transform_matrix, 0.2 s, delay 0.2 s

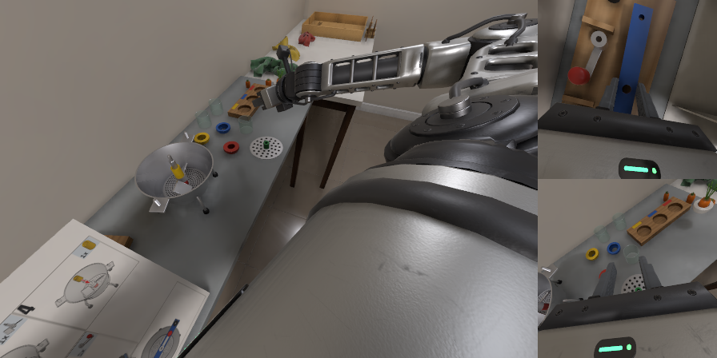R 495 -441 191, 81 -10 -58, -12 -99 0, 40. L 384 404 47, 20 -42 -89, -90 -44 1, 31. Base. Head -46 52. Camera 92 -54 513, 43 -44 -79, -72 -70 0
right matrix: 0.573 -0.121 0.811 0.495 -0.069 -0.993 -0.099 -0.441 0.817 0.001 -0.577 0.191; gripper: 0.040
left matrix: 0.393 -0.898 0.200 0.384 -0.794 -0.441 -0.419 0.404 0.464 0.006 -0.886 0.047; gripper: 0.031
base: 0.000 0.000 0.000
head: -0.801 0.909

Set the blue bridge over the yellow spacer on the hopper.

right matrix: 0.573 -0.121 0.811 0.495 -0.069 -0.993 -0.099 -0.441 0.817 0.000 -0.577 0.191
left matrix: 0.416 -0.885 0.206 0.398 -0.781 -0.464 -0.417 0.350 0.465 0.013 -0.885 0.137; gripper: 0.021
head: -0.799 0.908
